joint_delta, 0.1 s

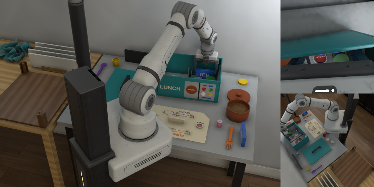R joints -23 56 79 4 37 -20, 673 271 66, 11 9 -99, 65 -76 0, 100. Torso joints 562. Base. Camera -502 -896 1177, 43 66 -62, 84 -55 -1

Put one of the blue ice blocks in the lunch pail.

R500504499500498499489
